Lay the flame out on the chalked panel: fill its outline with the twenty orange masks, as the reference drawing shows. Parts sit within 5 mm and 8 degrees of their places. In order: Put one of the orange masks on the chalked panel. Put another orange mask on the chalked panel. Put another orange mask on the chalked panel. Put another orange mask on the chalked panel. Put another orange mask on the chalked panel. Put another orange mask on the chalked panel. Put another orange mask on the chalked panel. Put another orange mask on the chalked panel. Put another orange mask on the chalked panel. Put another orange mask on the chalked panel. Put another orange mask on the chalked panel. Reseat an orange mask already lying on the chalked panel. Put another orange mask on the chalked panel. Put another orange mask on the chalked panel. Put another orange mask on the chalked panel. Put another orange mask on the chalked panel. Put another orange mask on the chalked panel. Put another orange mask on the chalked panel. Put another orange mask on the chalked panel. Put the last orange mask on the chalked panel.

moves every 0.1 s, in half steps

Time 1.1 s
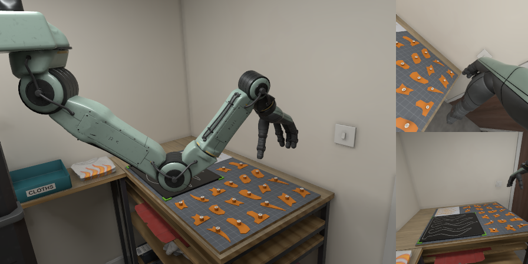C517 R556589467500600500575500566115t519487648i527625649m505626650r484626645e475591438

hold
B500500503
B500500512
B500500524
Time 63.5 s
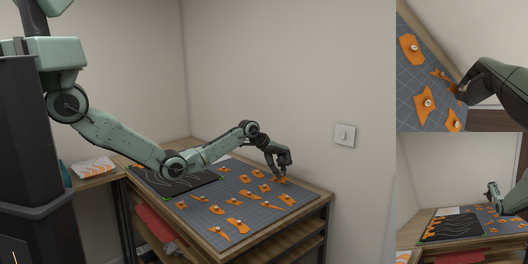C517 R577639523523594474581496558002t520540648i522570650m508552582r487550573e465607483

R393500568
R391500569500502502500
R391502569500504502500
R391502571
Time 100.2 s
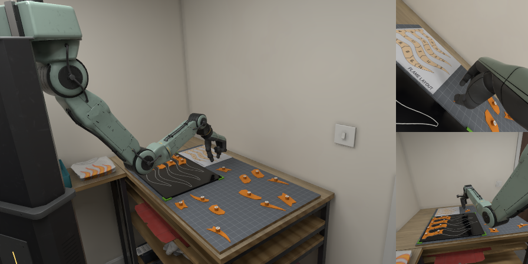C517 R515641581501600502571498571014t519532648i521580650m508553589r487548580e436603494

R603500449
R603500449500504498500
R603500449500506498500
R603500449
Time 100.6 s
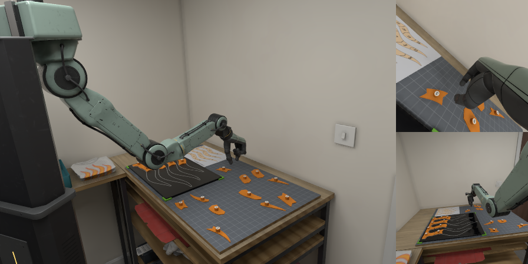C517 R538641569501600502573498568014t519532648i521580650m508553589r487548580e448597493

R601502449500504500500
R597506450500504500500
R584510457500504498500
R566514466
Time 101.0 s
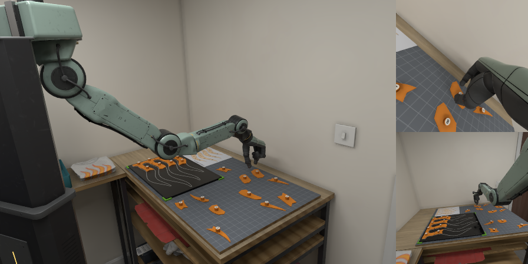C517 R558643559501600502575498566014t519532648i521580650m508553589r487548580e462588491

R541516480500502498500
R519516492
R506514499
R500510502
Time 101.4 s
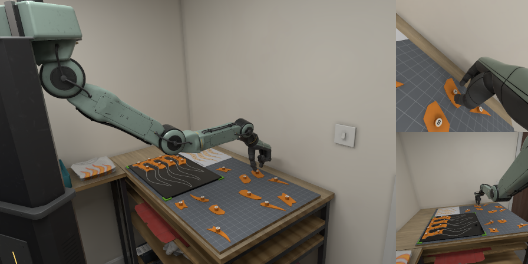C517 R562646557501600502575498566014t519532648i521580650m508553589r487548580e467583491

hold
hold
hold
R498510500t500501500
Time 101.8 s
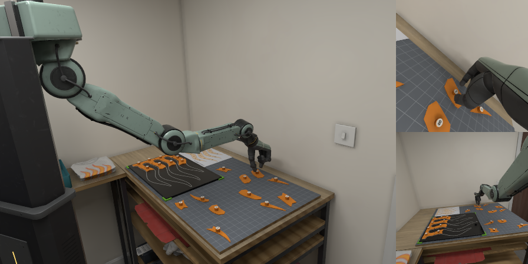C517 R562647557502600502575498566014t519532648i521580650m508553589r487548580e466583491

R497518503t500504500i500497500
R497518503
R499514502t500505500i500495500
R498510500
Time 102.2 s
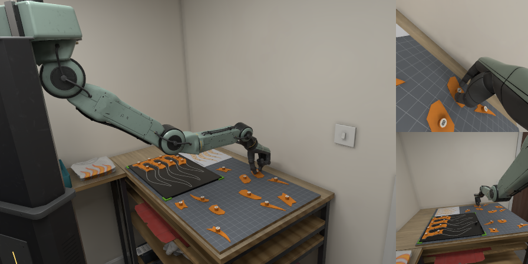C517 R561651557501600501575498566009t520536648i521577650m508552589r487548580e466583491

R500504500t500503500i500496500
Rt500503500i501496500
Rt500503500
Rt500503500i501496500
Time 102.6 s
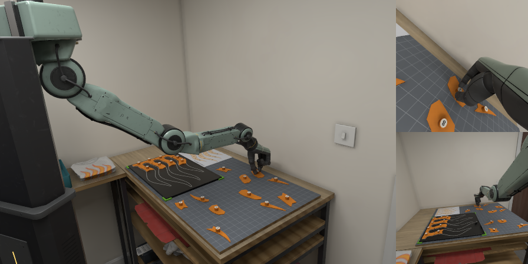C517 R562651557502600502575498566003t520540649i522572650m508552589r487548580e466583492

Rt500501500i500499500
Rt500503499i500497499m500500497r500500497
R500492500m500500496r500500496
R500480500t500505499i500495499
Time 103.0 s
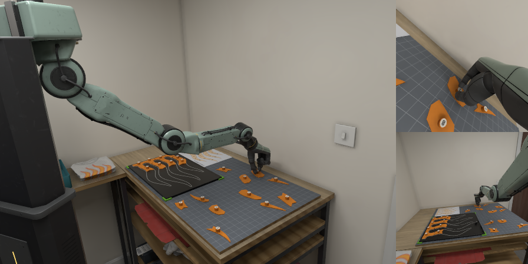C517 R562650557502600501575498566003t520540648i521572650m508553586r487549576e466583491

R498468500m500500496r500500497
R490460500m500500496r500501497
R471458507
R446466513m500500498r500501498
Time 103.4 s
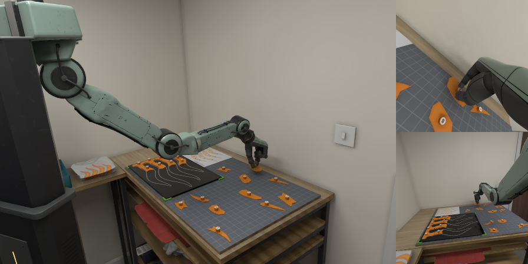C517 R557642558502600502575497566002t519540649i521571650m508553582r487549573e463587491

R418478519
R399490524
R390498528500498502500
R386500529
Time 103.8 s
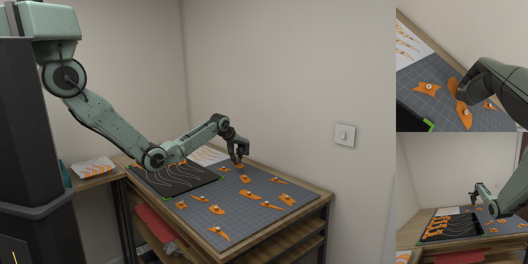C517 R535639564502600502575497566002t519541649i521571650m508553582r487550572e448599489

R383502528
R383502528498498500500
R383502528
R383502528500498502500
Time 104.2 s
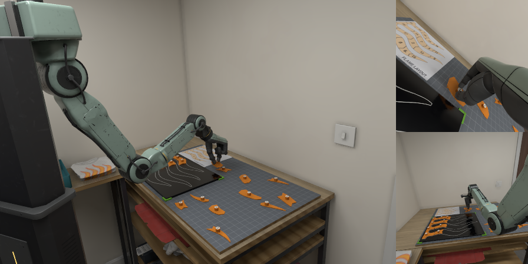C517 R509639570503600502575497567002t519541649i521571650m508553582r487550572e433608487

R383502528
R385502527499498502500
R386500529
R384502530500498502500
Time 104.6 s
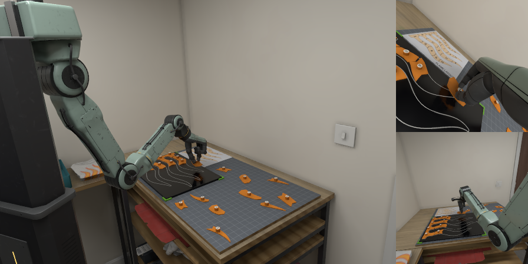C517 R484639576502600502574497567002t519541649i521571650m508553582r487550572e420612484

R385506527
R391512526500498502500
R405518523
R426524517499498502500
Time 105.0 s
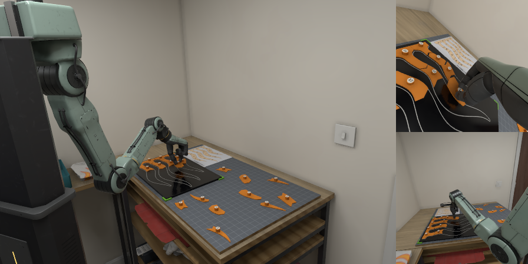C517 R461642581502600502573497568002t519541649i521571650m508553581r487550572e410615481

R453526511
R477524506500498500500
R492520502
R498514500
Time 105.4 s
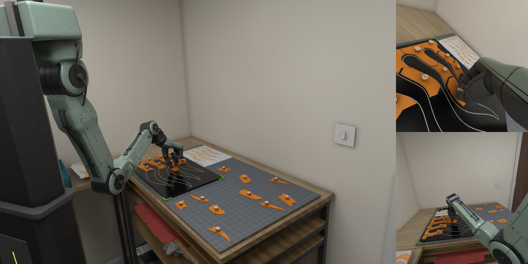C517 R457647582502600502573497569002t519541649i521571650m508553581r487550572e408616480

R500508500500500502500
R500506500
hold
Rt502505499i501496499
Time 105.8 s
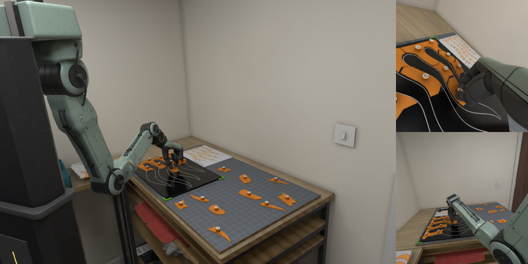C517 R457648582501600502573498569001t519541649i521570650m508553581r487550572e408616479

hold
hold
R501500504500502500500
R499500506500506500500t500503499i500497499
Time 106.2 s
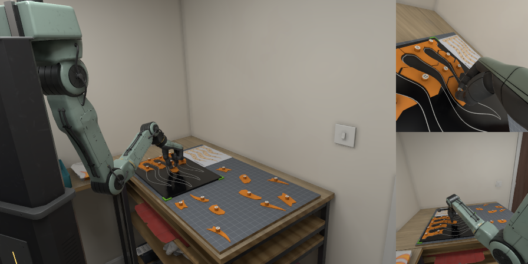C517 R457648582501600502574498568001t520541649i522571650m508553581r487550572e408616480

Rt500501500i500499500
Rt500499500i500501500
hold
Rt500499500i500501500
Rt500499500i500501500
Rt500497500i499503500
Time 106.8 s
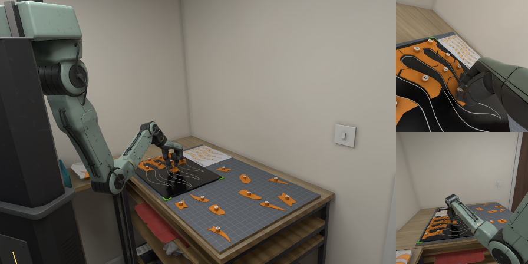C517 R457648583501600502574498567004t520540649i522572650m508553581r487550572e408616480

Rt500497500
Ri499503500m500500501r500500501
Ri500502500m500499504r500499504
Rm500500506r500499505
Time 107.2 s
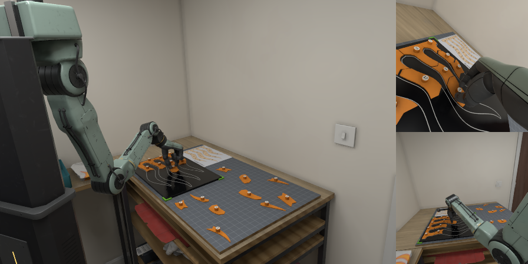C517 R457648583501600502574498567008t520537649i521575650m508553582r487550573e408616480

R500496500m500500506r500499505
R500492500t500499500i500501500m500500503
R500490500t500496500i499504500m500500502r500500502
R500488500
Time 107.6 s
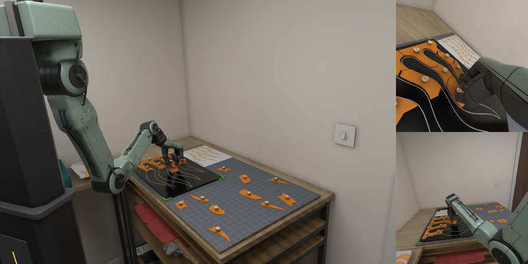C517 R457647583501600502574498567009t520536649i521577650m508552588r487548579e408615481

R501482498r500500501
R509478494500504500500
R526478481502510500500
R546482467502518501500
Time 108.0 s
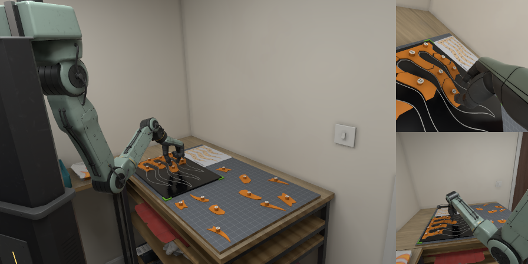C517 R459643581502600503577497564014t520533649i520580650m508552589r487548579e409615481

R569488451502528501500
R586494439502536501500
R593498433502540501500
R596500430502540501500
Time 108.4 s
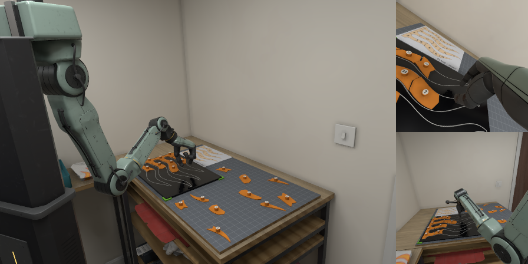C517 R477641568501600505591497542014t520533649i520580650m508552589r487548579e412616478

R596500428502540501500
R598500428502540500500
R598500429502540500500
R596500430502542500500
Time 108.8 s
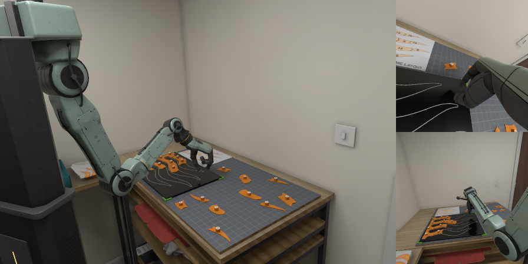C517 R496641554501600507599498517014t520533649i520580650m508552589r487548579e417615477

R596500430503542497500
R596500430503540497500
R596498430501540498500
R596500430502542500500
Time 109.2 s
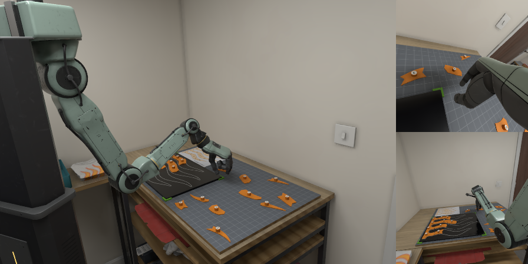C517 R517641539504600509599498486014t520533649i520580650m508552589r487548579e426612478

R596500430503542497500
R597500432503540497500
R597498432501540498500
R596498430501540496500
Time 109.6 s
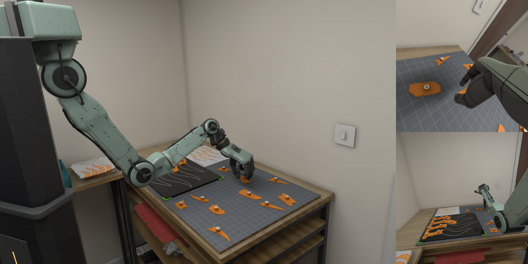C517 R541641521507599510588499452014t520533649i520580650m508552589r487548579e439607480

R596500430501542496500
R595500432501542496500
R592502435501538496500
R586504439501536496500
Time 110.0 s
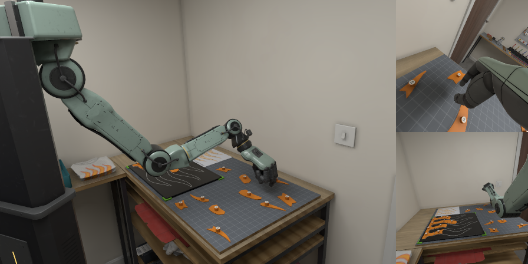C517 R563642506512599509569498428014t520533649i520580650m508552589r487548579e455598482

R576508447501532496500
R564512456501526496500
R543516471501518498500
R523516486500510498500
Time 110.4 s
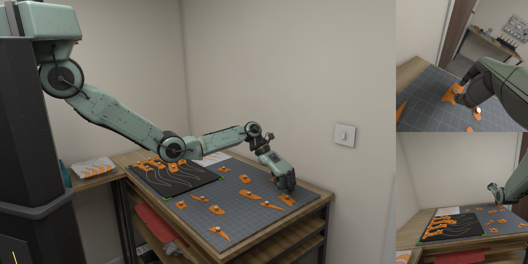C517 R577644495515599507553498415014t520533649i520580650m508552589r487548579e468586482

R507514496500504498500
R502510500
hold
hold
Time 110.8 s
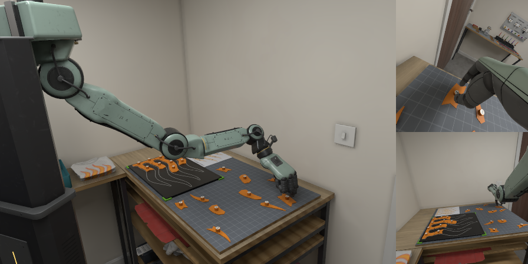C517 R578647495516598507551498414014t520533649i520580650m508552589r487548579e470584483

R501510504t500502500i500498500
R501520504t500503499i500496499
R501518504t500506499i501494499m500500497r500500497
R500514502t500503500i501497500m499500501r500500501
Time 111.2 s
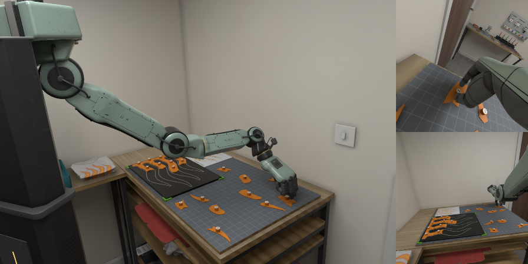C517 R578650495516598507551497414009t520536648i521576650m508552588r487548579e470583483

R500510500t500502501i501497501r500500501
Rt500502501i500497501
R500500500t500504500i500495500
Rt500505500
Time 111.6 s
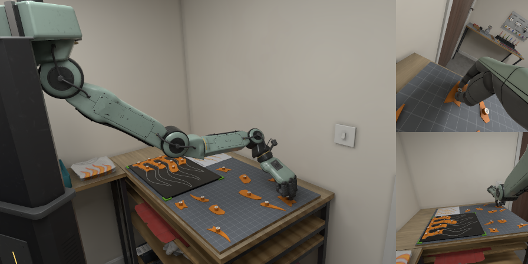C517 R578651495516598507551497414004t520539649i521572651m507552590r487548580e471583483

Rt500504499i501495499m500500499r500500499
Rt500504498i501494498m501500496r500500496
Rt500506498i501493498
R500492500m500500496r500500496
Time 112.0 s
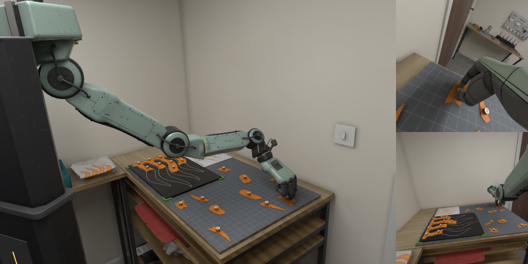C517 R578651495516598507551498414002t520540648i522570650m508552587r487549577e471583483

R498480500m500500496r500500497
R496468501500498500500m500500496r500501497
R491462506500496500500
R478464513500486500500
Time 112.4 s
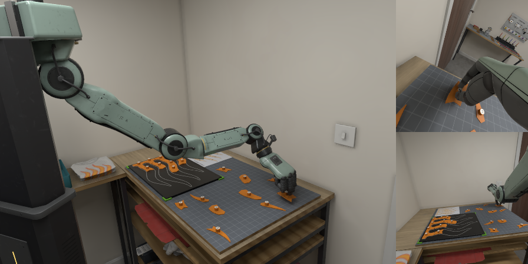C517 R578646496516598507552497415002t519540649i522570650m508553583r487549573e469585483

R464470521500476500500
R453476526500470500500
R442486532500464500500
R436496536500460500500
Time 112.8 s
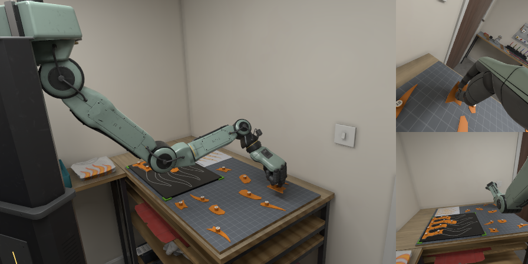C517 R567640502515598511570497429002t519541649i522570650m508552582r487550573e457597480

R430498541500456500500
R417500550500446502500
R405502557500438502500
R397500561502432500500
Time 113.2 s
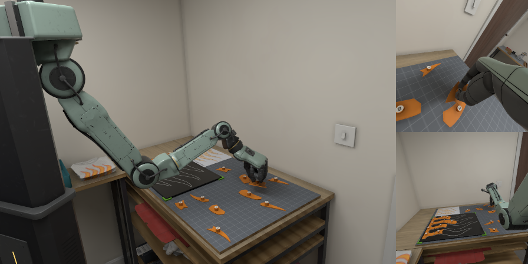C517 R552640511510598514590497457001t519541648i522570650m508552582r487550573e440608475

R395500562502430500500t502505499m500500499r500500499
R393502562500432502500
R394502566500432502500
R396502566500430502500
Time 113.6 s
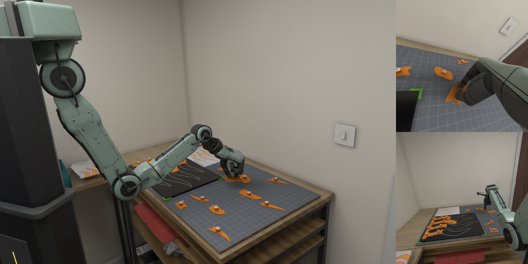C517 R528639525502599517600497507001t520541649i522570650m508553581r487550572e425615469

R396502566503430503500
R396500566503432503500
R394500566500432502500
R393502568500430502500
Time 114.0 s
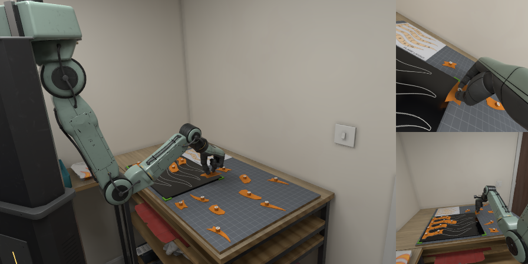C517 R504639539493599516583497556001t520541649i522570650m508553581r487549572e418617467

R395502568501430504500
R395502568501432504500
R395500568501432504500
R395500568501432504500
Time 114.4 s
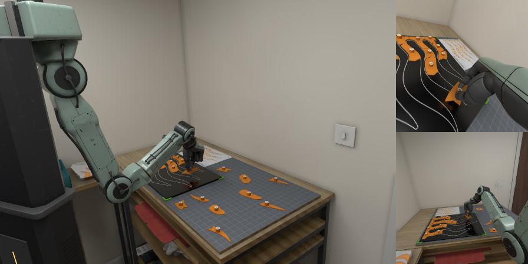C517 R477639556486599508537498593001t520541649i522570650m508553581r487549572e418616470

R393502568501432504500
R393506568500432502500
R398512563500434502500
R414520553501446504500
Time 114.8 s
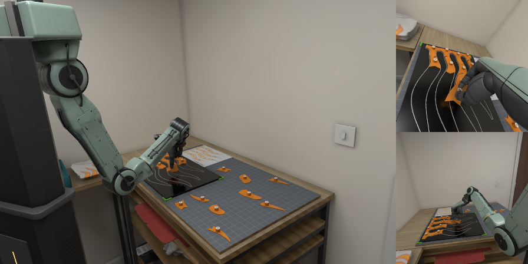C517 R454641570484599500486498599001t520541649i522570650m508553581r487549572e420614479

R434524542501458504500
R461526526500474502500
R482524512500490502500
R495518503
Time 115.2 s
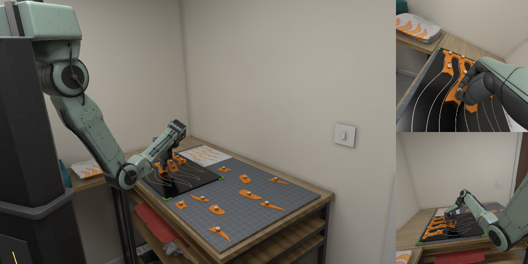C517 R444646576483598496466498594001t520541649i522570650m508553581r487549572e420613484

R500512500500500502500
R500510500
R500508502
hold
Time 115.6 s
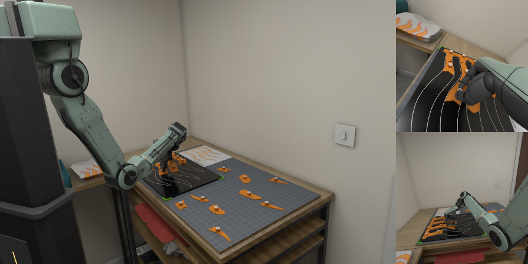C517 R444649576482598496465497594001t520541649i522570650m508553581r487549572e420613483

hold
hold
R499500502500494500500
R497500503500490500500t500504499i500497499
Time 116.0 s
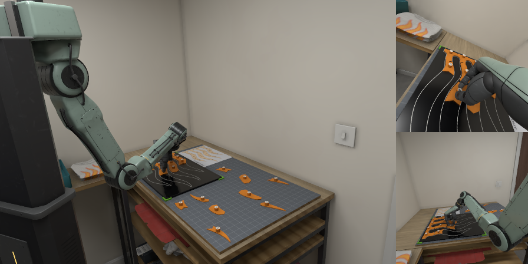C517 R444649576482598496464497593001t520541649i522570650m508553581r487549572e420612484

R499500502t500501500i500499500
Rt500499500i500501500
hold
Rt500499500i500501500
Rt500499500i500501500
Rt500497500i499503500
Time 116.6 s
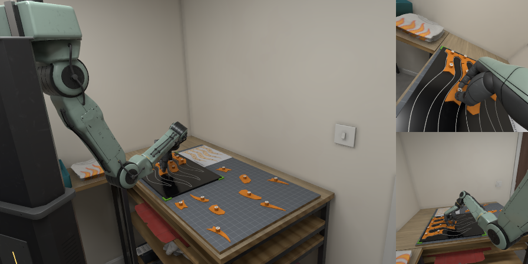C517 R444649576482598495461497592004t520539649i522572650m508553581r487549572e421612485

Rt500496500
Rt500497500i499503500m500500501r500500501
Rt500499500m500500503r500499504
Ri500502500m500501504r500499506
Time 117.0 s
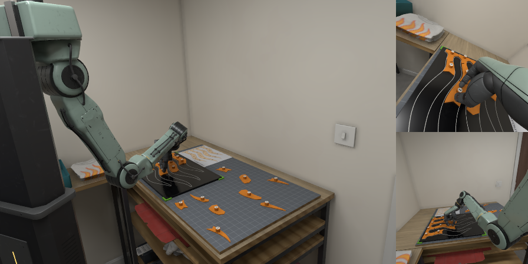C517 R444649576482598495462497592009t520536649i521575650m508552583r487549574e421612485

R500496500t500501500m500501504r500499505
R500492500t499500500i500501500m500500503r500500504
R500490500t499497500i499504500m500500503
R500490500t500496500
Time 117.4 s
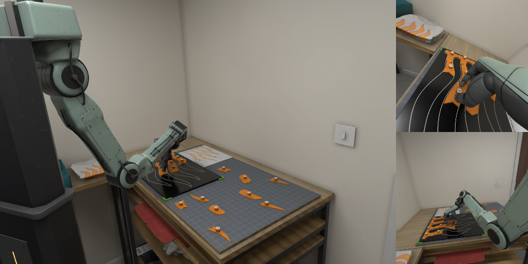C517 R444647576482598495461497592011t519535649i520578650m508553587r487548579e421612485

R500486502500502500500t500497500m499500502
R503482505500506500500
R511480512501520498500m500499501
R519482520501536496500
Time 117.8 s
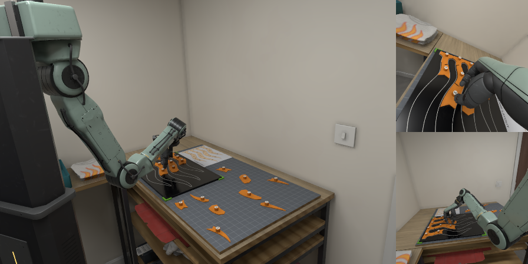C517 R446643578483599498472497596014t519533649i520579650m508553589r487549580e421612485

R525488529501554494500m500500501
R532494538500568492500
R534498539500572492500
R532500542500570492500
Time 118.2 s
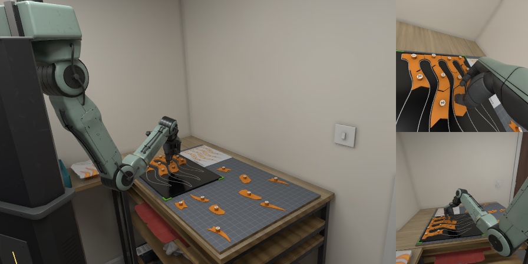C517 R453642587489599504522498598014t519533649i520580650m508553590r487549580e416613483

R532502540500568490500
R532502540498568490500
R532502540496566491500
R532504542496566491500
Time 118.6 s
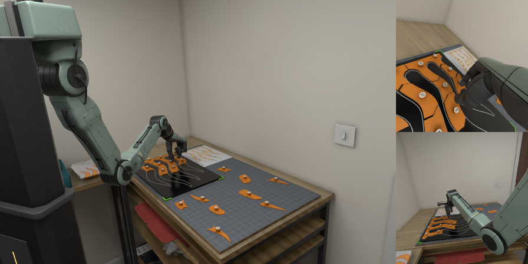C517 R460642594496600505562498578014t519533649i520580650m508553590r487549580e414612489

R531506542494568493500
R527506537494562493500
R524506531495550495500
R515506521497532497500
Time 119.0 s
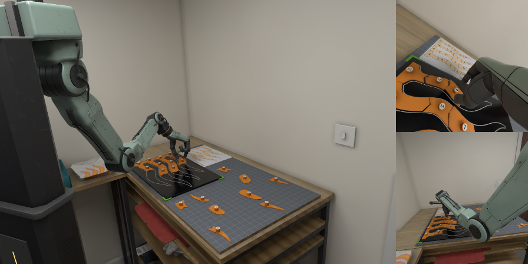C517 R467644603501600502591498540014t519533649i520580650m508553590r487549580e414605504

R509504510497518497500
hold
hold
hold
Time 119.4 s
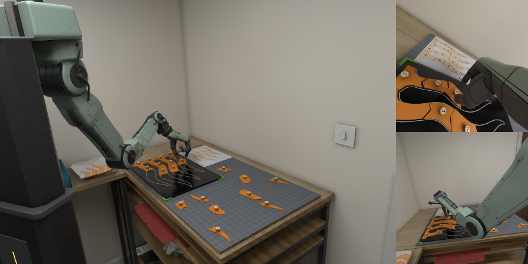C517 R467644604503600501593497536014t519533649i520580650m508553590r487549580e414603507

R500510500t500501500i500498500
R499520502t501505499i501494499m500500498r500500499
R499520502t500502500i500497500m500499500r500500501
R500514500t500504500i501496500
